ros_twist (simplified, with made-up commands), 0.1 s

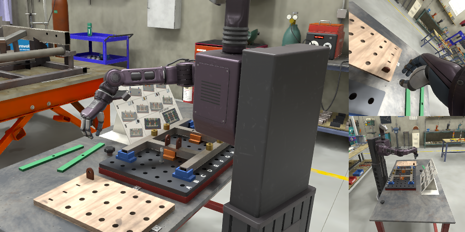R 487 165 137, 1 -1 -100, -6 100 -1, 15, tips 13 25 104, 20 53 105, 6 53 105, -8 34 55, -18 33 50. Base. Camera -555 768 588, 70 -65 -31, -67 -74 3

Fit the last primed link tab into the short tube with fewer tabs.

twist: {linear: {x: -0.093, y: 0.110, z: -0.140}, angular: {x: 0.06, y: 0.01, z: 0.54}}
gripper: {position: 0.016}
thumb: {thumb_x: 0.000, thumb_y: 0.000, thumb_z: 0.000}
index: {index_x: 0.000, index_y: 0.000, index_z: 0.000}
middle: {middle_x: 0.000, middle_y: 0.000, middle_z: 0.000}
ring: {ring_x: 0.000, ring_y: 0.000, ring_z: 0.000}
little: {little_x: 0.000, little_y: 0.000, little_z: 0.000}
cmd_vel: {linear: {x: 0.000, y: 0.000}, angular: {z: 0.00}}
